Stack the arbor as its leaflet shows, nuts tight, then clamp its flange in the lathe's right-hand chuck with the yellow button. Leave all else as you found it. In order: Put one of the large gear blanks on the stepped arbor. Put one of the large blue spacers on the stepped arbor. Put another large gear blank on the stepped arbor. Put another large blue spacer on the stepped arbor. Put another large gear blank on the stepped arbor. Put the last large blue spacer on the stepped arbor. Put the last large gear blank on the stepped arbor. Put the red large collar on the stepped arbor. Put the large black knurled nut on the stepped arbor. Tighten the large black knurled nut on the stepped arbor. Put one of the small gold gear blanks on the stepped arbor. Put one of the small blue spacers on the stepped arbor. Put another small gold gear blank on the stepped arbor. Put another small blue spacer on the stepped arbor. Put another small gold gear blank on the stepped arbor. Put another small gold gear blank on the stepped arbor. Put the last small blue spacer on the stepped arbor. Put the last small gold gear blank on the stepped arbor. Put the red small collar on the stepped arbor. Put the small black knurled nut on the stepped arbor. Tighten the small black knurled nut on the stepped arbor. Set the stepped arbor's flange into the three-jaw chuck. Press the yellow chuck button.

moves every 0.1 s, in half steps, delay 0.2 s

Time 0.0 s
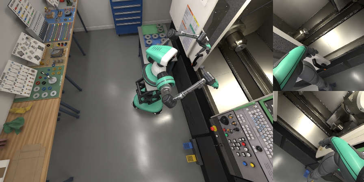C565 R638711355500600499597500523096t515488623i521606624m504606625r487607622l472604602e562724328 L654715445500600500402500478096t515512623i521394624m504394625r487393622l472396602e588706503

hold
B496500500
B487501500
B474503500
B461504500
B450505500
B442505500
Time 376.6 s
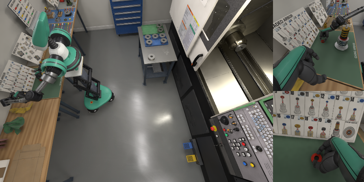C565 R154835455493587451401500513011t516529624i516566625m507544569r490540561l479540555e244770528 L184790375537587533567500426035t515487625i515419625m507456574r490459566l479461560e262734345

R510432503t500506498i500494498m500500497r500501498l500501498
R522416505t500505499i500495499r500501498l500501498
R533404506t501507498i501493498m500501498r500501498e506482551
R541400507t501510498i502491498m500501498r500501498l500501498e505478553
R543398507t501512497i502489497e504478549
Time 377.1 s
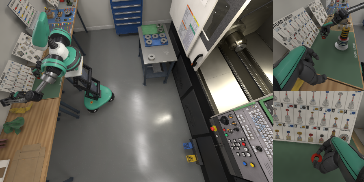C565 R156822455493587451401500513011t515529623i515566624m507544565r490541558l478541553e245768534 L184790375537587533567500426035t515487625i515419625m507456574r490459566l479461560e262734345

R543400507t501514496i502487496r500501499e505478543
R545400508t502515495i502485495e501478538
R549400508e502476534
R557406509e504478535
R569420511t501515495e510478535
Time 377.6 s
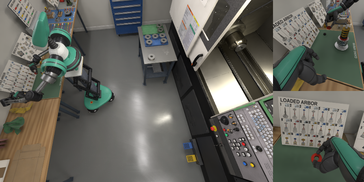C565 R169794457493587451401499514011t515530624i516566625m507545563r490542556l478542551e247763546 L184790375537587533567500426035t515487625i515419625m507456574r490459566l479461560e262733345

R585440515e521482541
R593462516e531486542
R593484516498500498500e537490541
R579498512
R560504507
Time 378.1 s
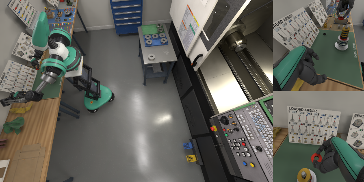C565 R189779461493587451401499513011t515530624i516566625m507545563r490542556l478542551e251758556 L184790375537587533567500426035t515487625i515419625m507456574r490459566l479461560e262733345

R534504504
R514504502t501509497i501491497r500501499
Rt501504499i500496499
R500500500
hold
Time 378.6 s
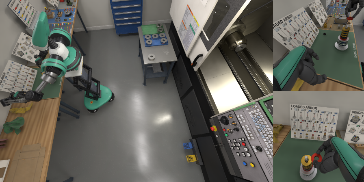C565 R200780462493587450401500514011t515529623i516566625m507545563r490543556l478542551e257758561 L184790375537587533567500426035t515487625i515419625m507456574r490459566l479461560e262733345

R499498492t500504499
R497500477
R497502461
R496502453
R495506459
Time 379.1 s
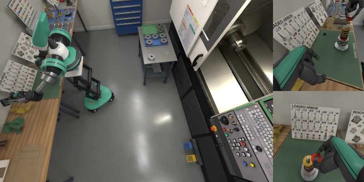C565 R199780460494587450401500513011t515529623i516566625m507545563r490543556l478542551e256759559 L184790375537587533567500426035t515487625i515419625m507456574r490459566l479461560e262733345

R497514475
R499522492
R502526498
R502528502
R502526500
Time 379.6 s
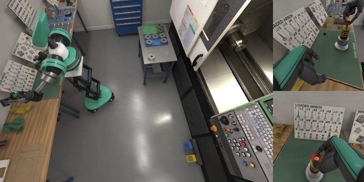C565 R198783452494587451401500513011t515529623i516566625m507545563r490543556l478542551e253764552 L184790375537587533567500426035t515487625i515419625m507456574r490459566l479461560e262733345

R500518500
hold
R500502500
hold
hold
